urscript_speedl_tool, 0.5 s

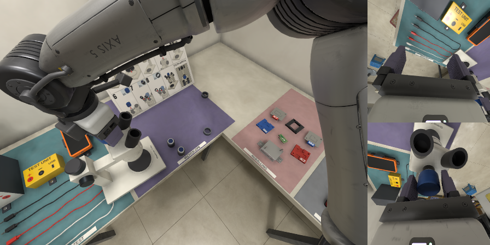R -188 304 159, 0 100 0, 89 0 -45, 52. L -542 322 13, 0 100 0, 52 0 85, 94. Base. Camera 576, 0 85 52, 100 0 0

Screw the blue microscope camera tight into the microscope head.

speedl(in_tool([0.000, 0.000, 0.000, -0.01, 0.01, -1.95]), a=5) # right
rq_move(113) # right
speedl(in_tool([0.000, 0.000, 0.000, 0.00, 0.00, 0.00]), a=5) # left
rq_move(0) # left
set_base([0.000, 0.000, 0.000])
